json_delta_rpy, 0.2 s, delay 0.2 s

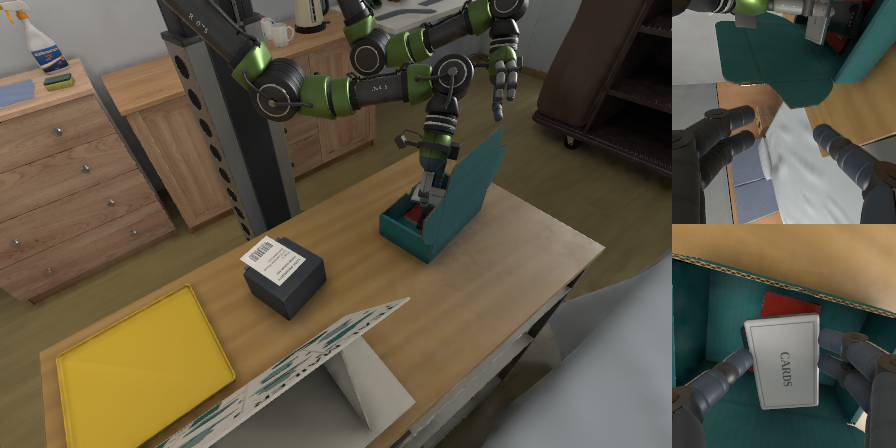R 579 41 910, 0 1 -100, -33 94 1, 52, tips 0 -34 145, 12 35 146, -12 35 146. L 608 257 1034, 48 -79 -38, -14 36 -92, 48, tips 0 33 146, 12 -32 147, -12 -32 146. Base. Camera 867 -492 1430, -52 46 -72, 71 70 -8

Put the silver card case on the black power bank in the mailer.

{"right": {"position": {"x": 0.5, "y": -0.2, "z": -14.5}, "grip": 0.30}}
